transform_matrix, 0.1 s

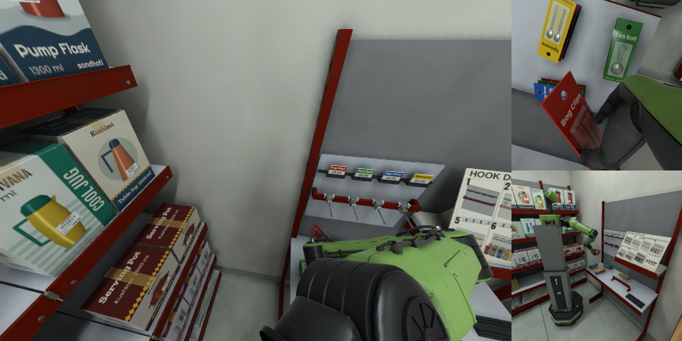R 196 -523 251, 27 -93 -25, -5 25 -97, 26, tips 15 18 125, 15 73 125, 6 44 68, -10 41 60. Base. Head -44 38. Camera 113 -61 925, 56 -55 -62, -70 -71 0
matrix: -0.961 -0.050 0.271 0.196 -0.275 0.250 -0.928 -0.523 -0.022 -0.967 -0.254 0.251; gripper: 0.026; thumb: 0.015 0.018 0.125; index: 0.015 0.073 0.125; middle: 0.006 0.044 0.068; ring: -0.010 0.041 0.060
base: 0.000 0.000 0.000
head: -0.775 0.664

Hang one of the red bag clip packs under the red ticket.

matrix: -0.956 -0.078 0.281 0.195 -0.292 0.237 -0.927 -0.524 0.005 -0.968 -0.250 0.253; gripper: 0.011; thumb: 0.015 0.023 0.124; index: 0.016 0.068 0.124
head: -0.774 0.665
